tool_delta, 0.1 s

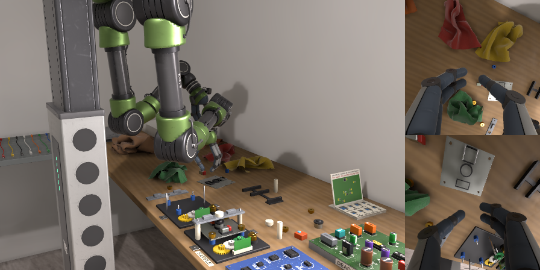R 11 444 1421, 8 100 -4, 90 -9 -43, 26, tips 0 -22 146, 12 21 147, -12 21 147. L 4 325 1678, 22 96 17, 70 -3 -71, 20, tips 0 20 146, 12 -18 147, -12 -18 147. Base. Camera 1330, 0 22 98, 100 2 0

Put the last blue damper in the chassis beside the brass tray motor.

R576497499500500512501t500500500i500500500m500500500 L500500500500500500499t500500500i500500500m500500500 B500500500
